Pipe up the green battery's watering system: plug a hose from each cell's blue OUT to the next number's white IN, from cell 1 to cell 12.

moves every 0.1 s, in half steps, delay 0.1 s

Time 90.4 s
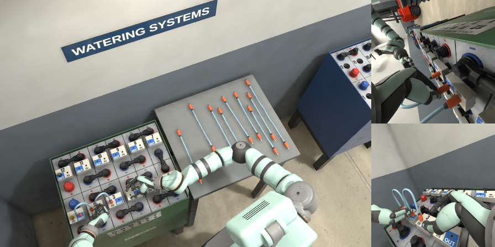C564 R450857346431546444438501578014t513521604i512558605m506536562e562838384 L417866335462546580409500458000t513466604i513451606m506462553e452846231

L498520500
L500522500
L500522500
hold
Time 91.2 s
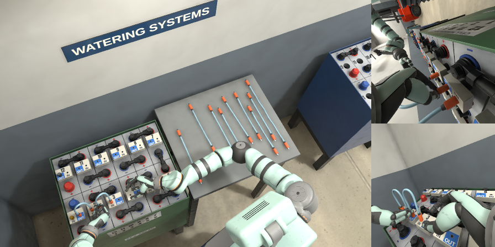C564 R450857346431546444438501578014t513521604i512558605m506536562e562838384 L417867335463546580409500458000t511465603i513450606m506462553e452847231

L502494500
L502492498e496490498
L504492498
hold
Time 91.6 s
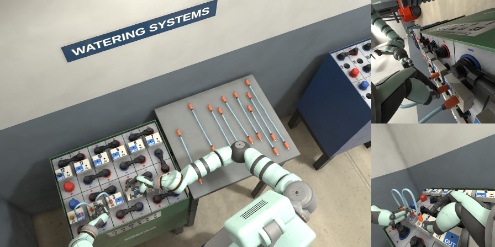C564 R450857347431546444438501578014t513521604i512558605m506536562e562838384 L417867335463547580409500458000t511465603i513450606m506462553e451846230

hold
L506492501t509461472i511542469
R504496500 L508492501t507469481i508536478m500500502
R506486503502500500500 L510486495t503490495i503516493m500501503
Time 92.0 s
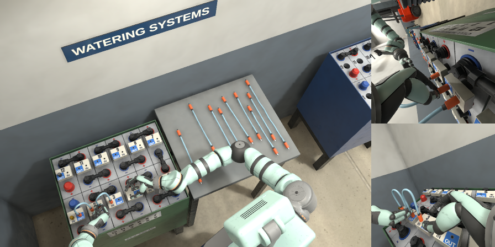C564 R450857346431546444438501578014t513521604i512558605m506536562e562838384 L418866335463547580409500458000t511465603i513451606m506462553e451845230

R511474507506498499500 L513476489t502506501i500500499m500501508
R517454512510496497500 L521456484t501508501i499497500
R524434516516494494500e505426530 L530436479500500500500t499506501i498496500m500500506
R526418522522490494500e507402533 L537430486496500498500m500500502
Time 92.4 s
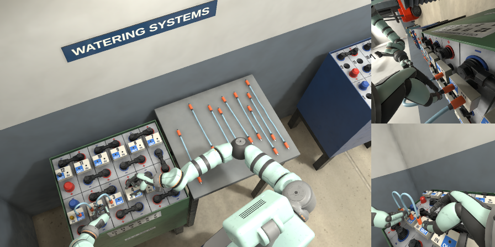C564 R451852348432549445437499578014t513521604i512558605m506536562e563833387 L419862333462547580409500458000t514470604i514452605m506463560e451842227

R527406528525488492500e511390531 L538422500494500497500t500501500i500499500m500500501
R525402532527488491500e514384523 L542416514489500495500
R525402530529488491500 L546412524485500493500
R527404526529488491500 L549414529483500492500
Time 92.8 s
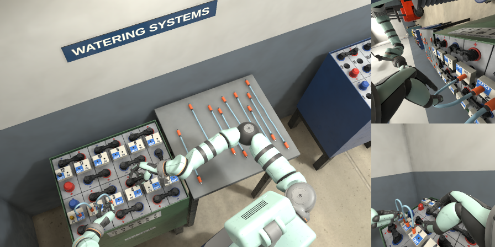C564 R457833354439562451431488571014t513521604i512558605m506536562e566810394 L428845332463552577410499457005t513474605i513448605m506463562e448829223

R528410523527488491500 L549420533483500492500
R526416524527490491500 L548424536483500494500
R524422524527490491500 L548428540483500494500
R524430524527488489500 L551434545483500492500
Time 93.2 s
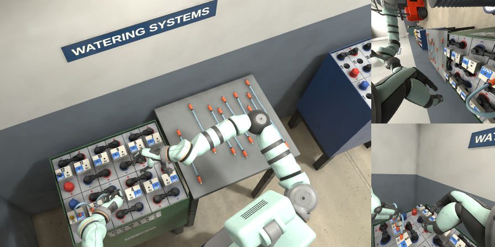C564 R463812361448577463423478560014t513521604i512558605m506536562e572785393 L439827341466565568410498457005t513473605i513448605m506463562e442812235

R525438526529488489500 L555440549481500490500
R531460533527488491500 L565458548481500490500
R538484545525486494500 L575480547481500492500
R546504556524484494500e540504518 L585498544479500492500
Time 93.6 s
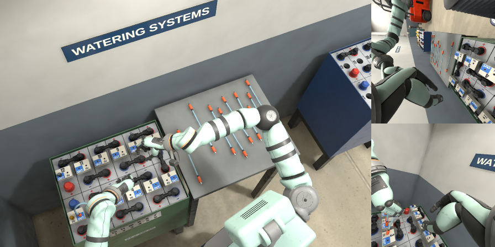C564 R468802367456586474417473549014t513521604i512558605m506536562e576778393 L450817350471575559410499457005t513473605i513448605m506463562e439807248

R548522562523482492500 L592512537477502490500
R548536562523482492500 L592524533475502488500
R544544558523480492500 L583532532475500488500
R541552554525480492500 L579536533473500487500
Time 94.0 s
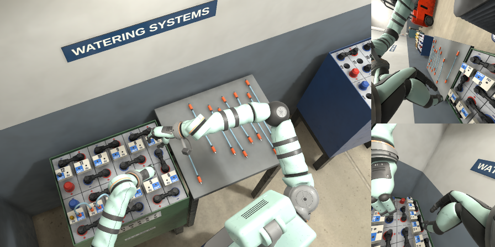C564 R477807380464592485410470532014t513521604i512558605m506536562e586781397 L469821358477587544409497458005t513473605i513448605m506463562e440804265

R539560552527480491500 L577542531471502487500
R539564548527478491500 L573546529471502487500
R539568547527478491500 L571548527473500487500
R536572545527478491500 L567552526473500487500
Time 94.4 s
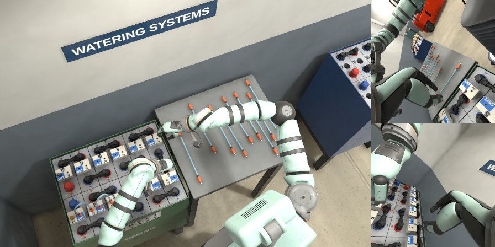C564 R486821393471596499405471511014t513521604i512558605m506536562e594789402 L486831365486596524409497459005t513473605i513448605m506463562e444805282

R534574541527478491500 L563556524471502487500
R532576539527478491500 L559558524471502487500
R530580537527478491500 L556560523471500487500
R528582536527478491500e511536505 L554564521471500487500
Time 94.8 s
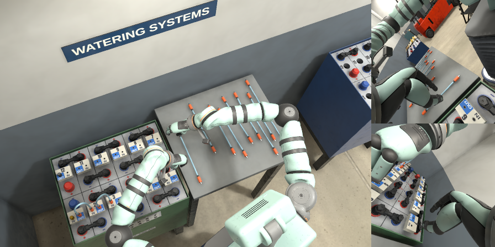C564 R494838403476596514403477489014t513521604i512558605m506536562e600798404 L500844370496600501408497460005t513473605i513448605m506463562e452809297

R527584534527478491500 L552566521473502489500e550532557
R527586530527478489500 L548568519473500489500e556534555
R525586526527480491500 L544568518473500489500e561540550
R520578520522484494500 L535564513479500490500
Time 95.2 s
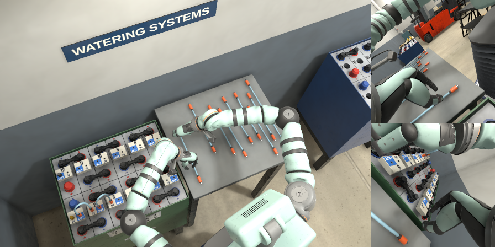C564 R500857412479593530406488469014t513521604i512558605m506536562e603806405 L512859375506597478408497461005t513473605i513448605m506463562e462816310

R513564515514490495500 L525554508487500493500
R507546507508496497500 L516538502494500497500
R504530500 L508526499
R502516498 L504516498
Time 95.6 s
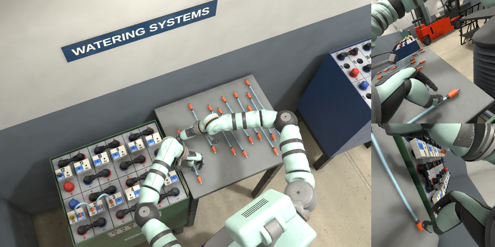C564 R503872417479590539408496460014t513521604i512558605m506536562e603814405 L518872377511593466407497462005t513473605i513448605m506463562e472824316

R502508498500500500500 L500508496
hold
L500498498
hold
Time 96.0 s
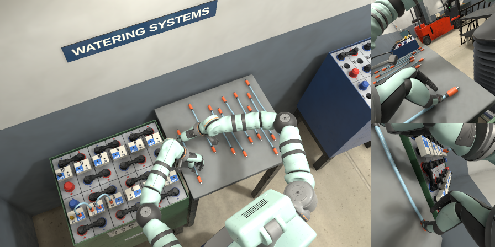C564 R503875417479590539408495460014t513521604i512558605m506536562e603815405 L519875378511593466407497462005t513473605i513448605m506463562e473826316

hold
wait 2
R497496494 L499496494
L497496492
hold
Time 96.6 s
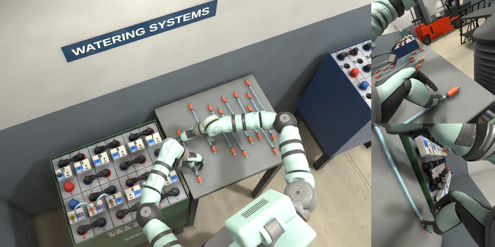C564 R503875417479590539408495460014t513521604i512558605m506536562e603815405 L519874377511593466407497462005t513473605i513448605m506463562e472826316

hold
R500498496
hold
R498502500 L501504494
R491516511500498500500 L505522485
